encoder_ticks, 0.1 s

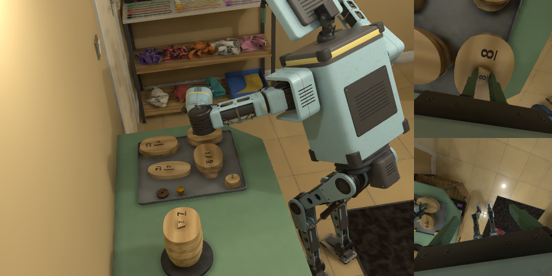R joints 140 19 -77 75 -73 114 -118, 513 -102 462, 0 0 -100, 0 -100 0, 110. L joints 95 64 -84 104 77 -80 99, 476 367 73, 1 1 -100, 86 -52 0, 25. Torso joints 409. Base. Camera -1004 1352 1395, 66 -44 -61, -60 -79 -8
3637,2263,1170,2897,1222,3351,705,110,3132,2777,1095,3227,2928,1143,3177,25,409,0,0,2048

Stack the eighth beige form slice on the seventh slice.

3637,2263,1170,2898,1222,3351,705,110,3136,2779,1098,3231,2932,1137,3176,0,409,0,0,2048
